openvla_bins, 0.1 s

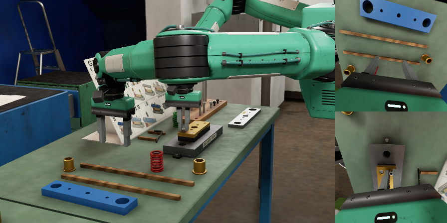R 53 51 1476, 2 97 26, -97 -5 25, 10. L -145 78 1222, 2 96 26, -90 -10 42, 68. Base. Camera 513, -3 -96 -26

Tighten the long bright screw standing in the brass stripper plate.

128 128 128 128 128 128 49 128 128 128 128 128 128 157 128 128 128
